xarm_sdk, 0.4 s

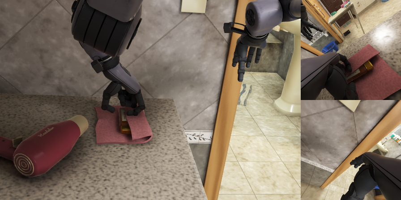R 620 57 106, 0 0 -100, 100 0 0, 96, tips 15 -12 123, 26 105 124, 5 106 125, -16 106 122, -40 102 103. L 399 369 25, -5 16 -99, -33 93 17, 17, tips 16 -24 108, 23 -69 109, 5 -44 74, -11 -40 66, -27 -38 60. Camera -462 206 506, 89 9 -44, 14 -99 8
right.set_servo_cartesian([620.4, 56.9, 106.3, 180.0, 0.0, 90.0])
right.set_gripper_position(850)
right.move_thumb(15.0, -12.0, 123.1)
right.move_index(25.9, 105.4, 124.4)
right.move_middle(5.0, 106.3, 125.3)
right.move_ring(-16.1, 106.2, 121.7)
right.move_little(-39.7, 102.0, 103.2)
left.set_servo_cartesian([399.4, 369.3, 24.6, 170.5, 0.1, -160.4])
left.set_gripper_position(150)
left.move_thumb(15.6, -24.3, 108.3)
left.move_index(22.9, -68.8, 109.0)
left.move_middle(5.0, -43.6, 74.4)
left.move_ring(-11.3, -40.2, 66.2)
left.move_little(-27.1, -37.9, 59.6)

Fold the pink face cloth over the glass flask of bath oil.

right.set_servo_cartesian([620.2, 57.0, 106.3, 180.0, 0.0, 90.0])
left.set_servo_cartesian([396.6, 374.9, 23.6, 170.3, 0.1, -160.4])
left.set_gripper_position(151)
left.move_thumb(15.6, -23.5, 108.1)
left.move_index(22.8, -68.2, 109.8)
left.move_middle(5.0, -43.7, 74.9)
left.move_ring(-11.3, -40.4, 65.8)
left.move_little(-27.0, -38.5, 59.6)
